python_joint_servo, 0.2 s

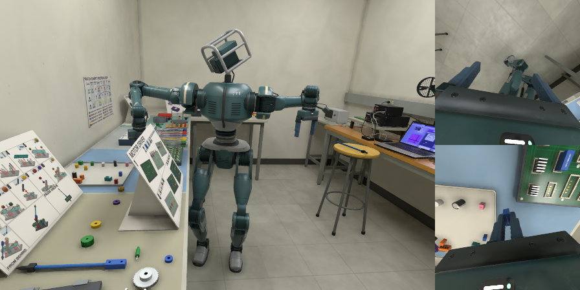R joints 41 100 -58 127 -94 72 -3, 291 -410 85, 0 0 -100, -55 84 0, 12. L joints 89 128 -69 141 -73 102 -123, 161 426 224, 0 -1 -100, 66 -75 1, 110. Torso joints 377. Base. Camera 1395 157 500, -95 -14 -29, -16 99 5
right.servo_j([0.719, 1.742, -1.019, 2.222, -1.647, 1.259, -0.046])
right.gripper.move(0.012)
left.servo_j([1.554, 2.232, -1.198, 2.463, -1.273, 1.782, -2.152])
left.gripper.move(0.110)
torso.move(0.377)
base.move(0.000, 0.000, 0.000)

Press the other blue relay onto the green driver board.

right.servo_j([0.709, 1.742, -1.029, 2.255, -1.671, 1.241, -0.046])
right.gripper.move(0.007)
left.servo_j([1.555, 2.233, -1.199, 2.463, -1.274, 1.782, -2.153])
